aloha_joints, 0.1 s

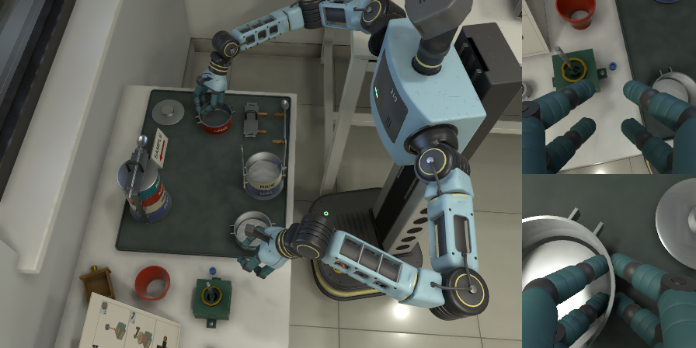R joints 39 52 -43 87 -104 59 -116, 585 -255 35, 41 40 -82, 71 -71 0, 0, tips 18 -6 130, 19 7 131, -19 8 130, -19 -6 130. L joints 47 81 -33 116 -94 71 -82, 512 327 235, 52 -23 -82, -40 -92 0, 21, tips 18 19 131, 19 -19 131, -19 -19 131, -19 19 131. Torso joints 718. Base. Camera 548 710 1260, -8 -50 -87, -99 15 0
[0.820, 1.417, -0.574, 2.016, -1.644, 1.240, -1.429, 0.19, 0.018, 0.019, 0.131, 0.019, -0.019, 0.131, -0.019, -0.019, 0.131, -0.019, 0.019, 0.131, 0.679, 0.903, -0.754, 1.522, -1.821, 1.022, -2.032, 0.00, 0.018, -0.006, 0.130, 0.019, 0.007, 0.131, -0.019, 0.008, 0.130, -0.019, -0.006, 0.130, 0.718, 0.000, 0.000, 0.000]

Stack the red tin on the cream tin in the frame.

[0.819, 1.418, -0.573, 2.017, -1.643, 1.239, -1.429, 0.19, 0.018, 0.019, 0.131, 0.019, -0.019, 0.131, -0.019, -0.019, 0.131, -0.019, 0.019, 0.131, 0.678, 0.904, -0.754, 1.524, -1.820, 1.022, -2.032, 0.00, 0.019, 0.013, 0.119, 0.019, -0.023, 0.110, -0.019, -0.022, 0.111, -0.019, 0.022, 0.111, 0.718, 0.000, 0.000, 0.000]
